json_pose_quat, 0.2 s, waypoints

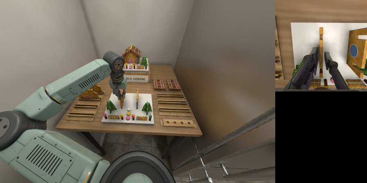R 645 101 86, 13 0 -99, -4 -100 0, 17. Base. Head 0 43. Camera 239 0 503, 73 0 -68, 0 -100 0
{"arm": {"position": [0.645, 0.101, 0.086], "rotation": [0.001, 0.998, -0.022, 0.063], "gripper": 0.017}, "base": [0.000, 0.000, 0.000], "head": [0.000, 0.751]}

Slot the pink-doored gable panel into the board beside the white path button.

{"arm": {"gripper": 0.021}}
